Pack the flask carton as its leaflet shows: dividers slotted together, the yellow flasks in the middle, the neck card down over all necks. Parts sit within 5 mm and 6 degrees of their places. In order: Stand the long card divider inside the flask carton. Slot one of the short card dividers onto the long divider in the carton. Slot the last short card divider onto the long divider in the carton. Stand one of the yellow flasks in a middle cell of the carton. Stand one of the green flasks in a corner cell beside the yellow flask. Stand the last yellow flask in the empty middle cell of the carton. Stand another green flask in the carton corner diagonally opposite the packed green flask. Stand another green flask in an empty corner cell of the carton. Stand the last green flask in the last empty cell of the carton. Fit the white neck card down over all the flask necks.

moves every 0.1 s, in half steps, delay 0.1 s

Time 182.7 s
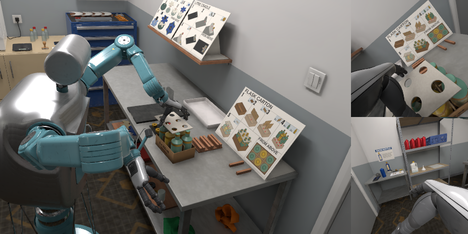C528 R504656419578561491490500401096t515488623i521606624m504606625e466596388 L512674558506600495416502446096t515526615i521384619m504383620e447600602

Lt500497502i500508504m500506503
Lt500496502i500507504m500505503
Lt500495503i500506503m500505503
Li500505502m500505502
Lt500501499i500501500m500505501
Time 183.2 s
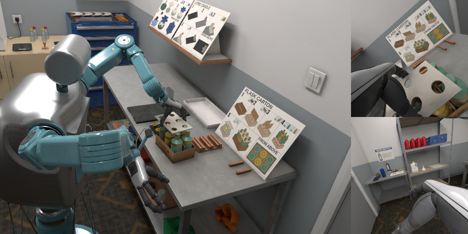C528 R504656419578561491490500401096t515488623i521606624m504606625e466596388 L512674558506600496416502446096t515521618i521392623m504392624e447600602

Lt500501499m500505501
Lm500505501
L500498500i500499500m500506500
L500490500t500498501i500501500m500501500
L504480495t500493503i500504501
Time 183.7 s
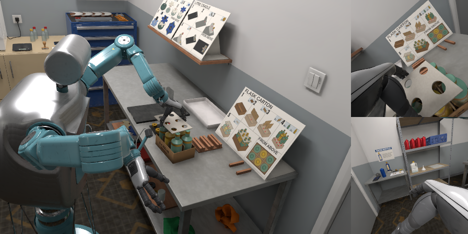C528 R504656419578561491490500401096t515488623i521606624m504606625e466596388 L512674558506600495416502446096t515523617i521392623m504398625e446600602

L517484478500502500500t500490504i500506502m500502501
L529494460500506500500
L524500466500506500500i500508503m500507501
Lt499494501i499510503
hold
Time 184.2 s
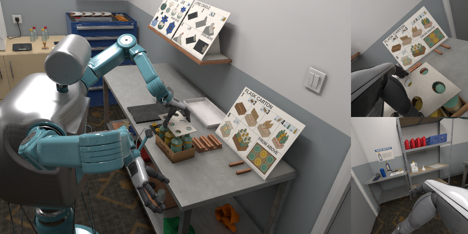C528 R504656419578561491489500401096t515488623i521606624m504606625e466596388 L516671551505600495414502449096t516518620i521392623m504395625e450598597

Lt498494501
hold
hold
hold
L499500503496500498500
L499500503492502495500
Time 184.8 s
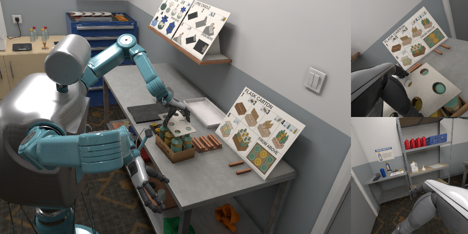C528 R504656420578561491490500401096t515488623i521606624m504606625e466596388 L516671552506600495414502449096t516519619i521393624m504396625e450598597

L499502503492502495500
L498502501492502495500
L500502500492502495500
L500502500491502496500
L499502503491500496500
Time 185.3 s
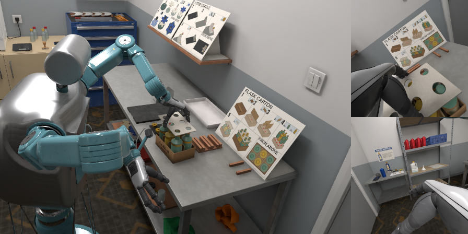C528 R504656419578561491490500401096t515488623i521606624m504606625e466596388 L516671552509599489413502450096t516519619i521393624m504396625e448600600

L499504503492500495500t498495502i500509503
L498508501495500496500
L500514500
L502516499
L500514500
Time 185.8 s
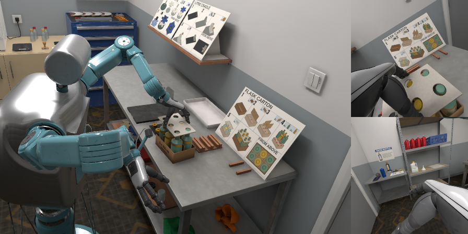C528 R504656419578561491490500401096t515488623i521606624m504606625e466596388 L516673552512598483413502450096t515520619i521394624m504397626e446602603

L500510500
hold
hold
hold
hold
L500498500501500502500
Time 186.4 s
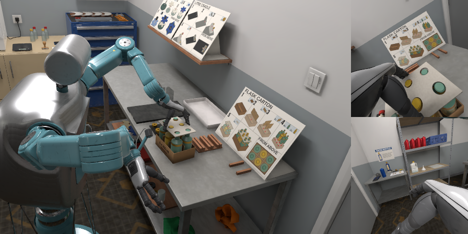C528 R504656419578561491490500401096t515488623i521606624m504606625e466596388 L516675552512598483413502450096t515520619i521394624m504397626e447603603

L500498500504500502500
L502500499505500504500
L502500499505500504500
L503500501505500504500
L500500500504500502500
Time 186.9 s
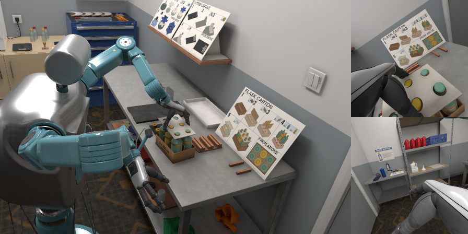C528 R504656419578561491489500401096t515488623i521606624m504606625e466596388 L516675552510599486413501450096t515520619i521394624m504397626e448602601

L500504500504500502500
L500512500504500502500
L500522500
L500530500
L500528500
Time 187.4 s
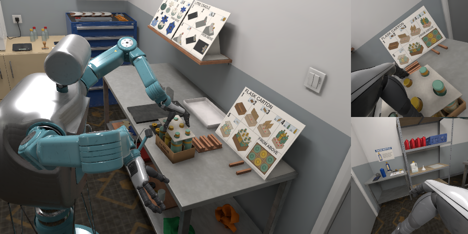C528 R504656419578561491490500401096t515488623i521606624m504606625e466596388 L516678552508599488413501450096t515520619i521394624m504397626e450602600

L500522500
hold
L500504500
hold
hold
Lt500494501m501506500
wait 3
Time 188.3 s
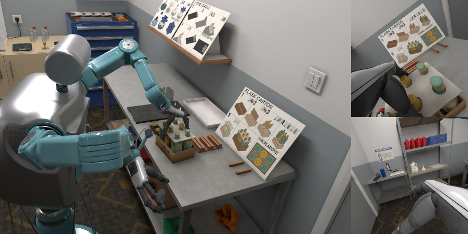C528 R504656419578561491490500401096t515488623i521606624m504606625e466596388 L516682552508599488413501450096t515520619i521394624m504397625e451604599

Lt499495501i499507502m500504500
Lt500499501i500502501m500501501
Lt500501500i500499500m500499500
Lt500501499i500499499m500499500
Lt500501499i500498499m500498500
Lt504502498i500497498m500498499
Lt500505497i500491495m500493497
Lt500508495i500485491m500487493
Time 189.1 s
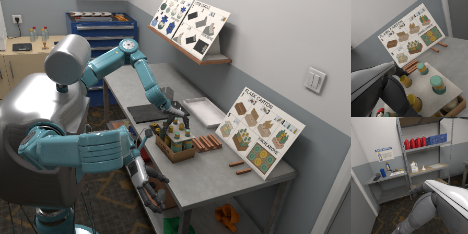C528 R504656419578561491490500401096t515488623i521606624m504606625e466596388 L516682552508599488413501450096t516523617i521393624m504394625e451604599

Lt497506496i500484489m500488493
Lt499501499i500489493
Lt499497501i500496496
Lt500496502i500502500
L500494500t500497502
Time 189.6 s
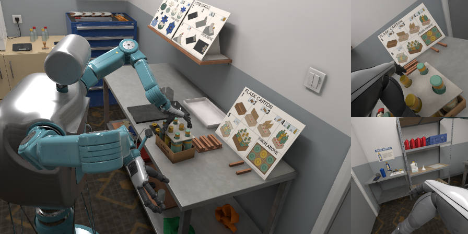C528 R504656419578561491490500401096t515488623i521606624m504606625e466596388 L516682552508599488413501450096t515528614i521378615m504381618e451604599

L500468500i500503501e490492506
L500438500
L493416500
L481412500
L450422499
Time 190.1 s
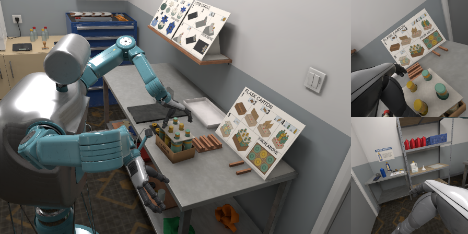C528 R504656420578561491490500401096t515488623i521606624m504606625e466596388 L516671552508599488413501450096t515525615i521381616m504381618e448600601

L420440496
L404462497e445490530
L408482496
L442496498
L478500499
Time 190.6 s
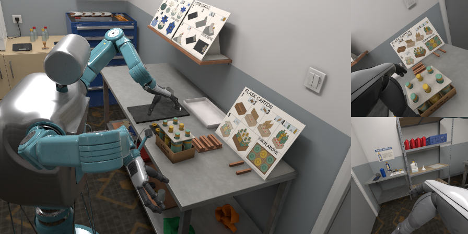C528 R504656419578561491490500401096t515488623i521606624m504606625e466596388 L496657551509599488413502450096t515525616i521381616m504381618e434595607

hold
hold
hold
hold
hold
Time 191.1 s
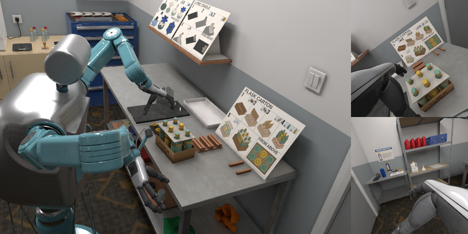C528 R504656419578561491489500401096t515488623i521606624m504606625e466596388 L494657551508599488413501450096t515525616i521381616m504381618e433594608

hold
hold
hold
hold
hold
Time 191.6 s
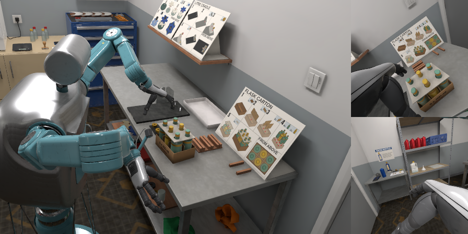C528 R504656419578561491490500401096t515488623i521606624m504606625e466596388 L494657551508599488413501450096t515525616i521381616m504381618e433594608

done
